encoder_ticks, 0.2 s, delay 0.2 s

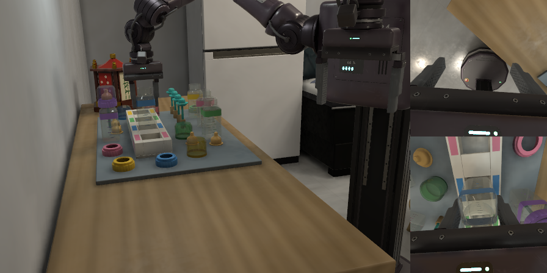R joints -10 129 -11 93 -63 37 48, 403 -546 131, 0 0 -100, 81 -59 0, 54. L joints 140 17 -125 90 -75 47 154, 502 104 230, 0 0 -100, 0 -100 0, 110. Torso joints 573. Base. Camera 1180 332 384, -73 -61 -30, -63 77 -3
1933,3511,1919,3106,1326,2464,2592,54,3638,2246,628,3073,1200,2579,3803,110,573,0,0,2048

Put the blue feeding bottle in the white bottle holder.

1914,3478,1917,3117,1351,2421,2607,48,3638,2246,628,3073,1200,2578,3803,110,573,0,0,2048
